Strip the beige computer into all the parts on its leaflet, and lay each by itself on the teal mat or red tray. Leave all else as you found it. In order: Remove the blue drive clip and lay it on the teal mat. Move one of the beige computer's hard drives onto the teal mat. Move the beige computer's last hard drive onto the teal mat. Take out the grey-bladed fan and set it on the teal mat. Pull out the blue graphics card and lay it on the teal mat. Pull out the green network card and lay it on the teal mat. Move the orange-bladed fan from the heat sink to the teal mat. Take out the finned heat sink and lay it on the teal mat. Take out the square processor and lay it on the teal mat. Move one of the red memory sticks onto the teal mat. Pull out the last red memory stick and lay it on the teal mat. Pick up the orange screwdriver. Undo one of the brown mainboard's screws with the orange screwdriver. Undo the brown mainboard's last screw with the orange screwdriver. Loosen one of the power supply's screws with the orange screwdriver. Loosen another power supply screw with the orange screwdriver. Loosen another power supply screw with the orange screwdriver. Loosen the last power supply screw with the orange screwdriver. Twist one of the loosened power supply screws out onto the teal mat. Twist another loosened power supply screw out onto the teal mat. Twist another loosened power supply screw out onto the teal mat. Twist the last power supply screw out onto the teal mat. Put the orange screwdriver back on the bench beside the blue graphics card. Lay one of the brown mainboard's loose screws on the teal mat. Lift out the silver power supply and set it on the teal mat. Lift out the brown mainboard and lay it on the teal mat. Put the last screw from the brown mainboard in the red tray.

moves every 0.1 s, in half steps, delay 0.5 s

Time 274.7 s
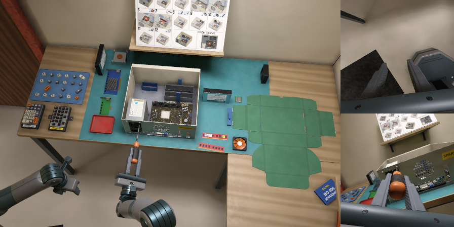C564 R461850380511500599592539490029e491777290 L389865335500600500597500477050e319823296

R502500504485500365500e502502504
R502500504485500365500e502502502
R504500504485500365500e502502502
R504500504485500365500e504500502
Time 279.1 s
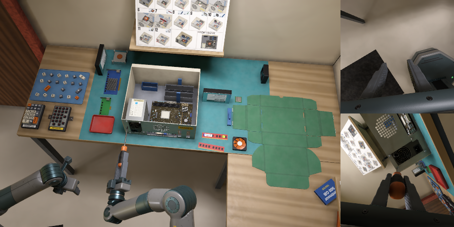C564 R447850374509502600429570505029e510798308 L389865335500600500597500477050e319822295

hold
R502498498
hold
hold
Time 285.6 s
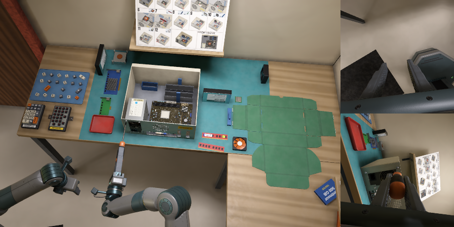C564 R444850380508500600540409497029e505797307 L389865335500600500597500477050e319822295

R504498496517500653500e501520506
R504498496517500653500e500514504
R504498498515500653500e500514504
R502500498515500653500e500516504
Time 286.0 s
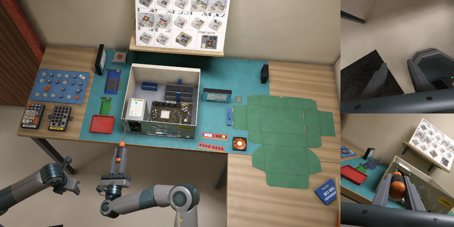C564 R444850380510499600595470490029e514815315 L389865335500600500597500477050e319823295

R502500498517500653500e502514504
R502500498517502653500e502514504
R502498498517502653500e504514504
R502498498517500653500e508514503
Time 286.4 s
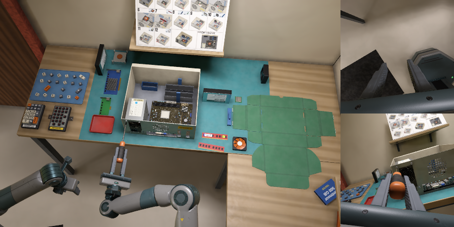C564 R444850380512498599586551491029e515819317 L389865335500600500597500477050e319822295

R502498500517500653500e510512503
R502498502517500653500e510510503
R503498506515500653500e508506501
R501500510515500653500e510504501
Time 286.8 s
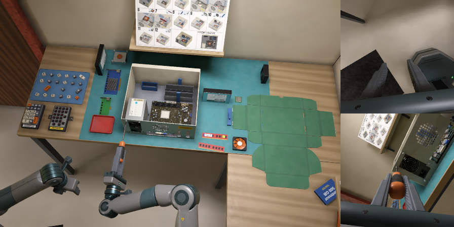C564 R444850380513500599520598497029e516821317 L389865335500600500597500477050e319823295

R501500512513502639500e504490498
R503498510507502562500e487458489
R503496506499500472500e465422478
R504496504491500398500
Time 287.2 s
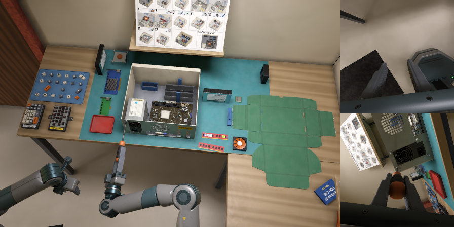C564 R444850381512502599441580505029e517823318 L389865335500600500597500477050e319822295

R504496504487500365500
R504496504486498351500e424390450
R504496504485498347500
R504496504485498343500
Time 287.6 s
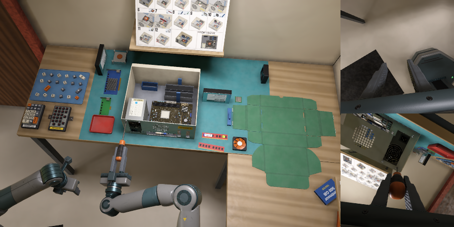C564 R444850382510503599406532509029e518821317 L389865335500600500597500477050e319822295

R504496504485498345500e406414434
R504498504486498349500
R504496502486498357500e419444440
R504496502485498361500e445466460
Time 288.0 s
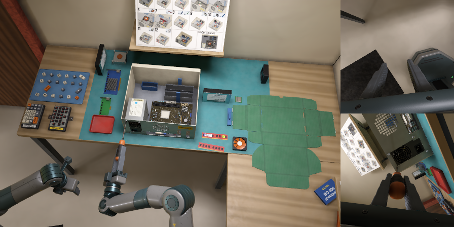C564 R444850382513502599448585505029e509805311 L389865335500600500597500477050e319822295

R502496502485500363500e467482477
R502496502487500365500e485496492
R502498502487500365500e496502500
R502498502487500365500e507504505
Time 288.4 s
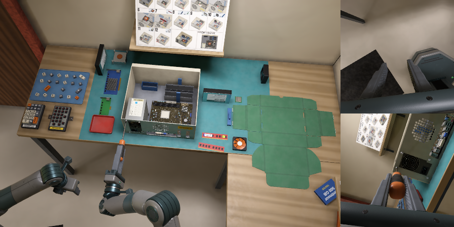C564 R444850382513500599527596497029e494790301 L389865335500600500597500477050e319823296

R502498502485500365500e500500500
R502498502485500365500e500498500
R500498502485500365500e504498500
R500498502487500365500e509502505
